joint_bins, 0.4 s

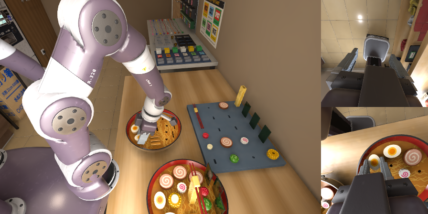R joints 39 4 26 125 20 43 -157, 253 -280 84, -6 35 -94, 98 19 0, 32. L joints -21 6 28 116 0 31 21, 341 78 78, 0 0 -100, 0 -100 0, 94. Torso joints 623. Base. Camera -128 -409 594, 74 9 -67, 9 -100 -3

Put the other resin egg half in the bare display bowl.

128 128 128 128 128 128 128 121 128 128 128 128 128 128 128 255 128 128 128 128
